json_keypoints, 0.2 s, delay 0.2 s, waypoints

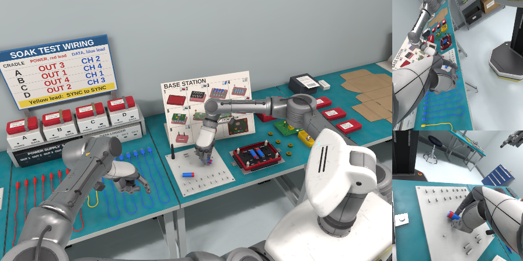R 666 -82 35, 0 0 -100, -51 86 0, 4, tips 16 36 134, 17 64 135, 7 48 70, -11 45 62. L 512 322 231, 0 14 -99, -6 99 14, 0, tips 27 -85 102, 31 -119 131, 6 -44 70, -11 -41 63. Base. Camera -113 455 998, 65 -40 -65, -54 -84 -1
{"right": {"points": [665.9, -82.4, 154.8, 671.9, -92.7, 34.8, 659.5, -71.9, 34.8], "thumb": [16.1, 35.6, 134.1], "index": [16.8, 64.5, 135.3], "middle": [6.8, 47.6, 70.5], "ring": [-10.8, 44.8, 61.6]}, "left": {"points": [512.0, 305.0, 349.3, 511.5, 332.1, 232.0, 512.8, 312.3, 229.1], "thumb": [27.2, -85.3, 102.3], "index": [31.2, -118.8, 130.9], "middle": [5.6, -43.6, 70.3], "ring": [-10.6, -41.1, 63.3]}, "base": [0.0, 0.0, 0.000]}

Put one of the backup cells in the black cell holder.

{"right": {"points": [666.2, -82.0, 171.4, 671.1, -90.5, 51.4, 661.0, -73.2, 51.4], "thumb": [16.9, 50.0, 129.4], "index": [18.9, 51.0, 130.6], "middle": [6.8, 47.5, 69.3], "ring": [-10.8, 46.3, 60.4]}, "left": {"points": [512.9, 305.7, 349.3, 511.6, 332.3, 231.8, 512.9, 312.5, 229.0], "thumb": [27.3, -85.5, 102.6], "index": [31.2, -119.0, 130.9], "middle": [6.3, -43.3, 69.6], "ring": [-10.5, -40.2, 64.1]}}
